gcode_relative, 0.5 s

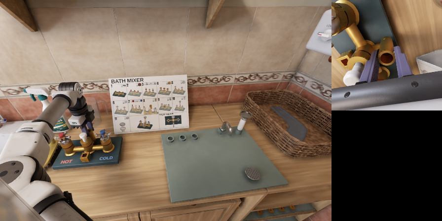R 509 592 972, 0 0 -100, 91 42 0, 28. Base. Head 28 37. Camera 247 41 1473, 70 37 -61, 47 -88 0

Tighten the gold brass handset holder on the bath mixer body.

G91 G1 X0.0 Y0.1 Z0.0 A-0.6 B-0.2 C-57.7 S43.5
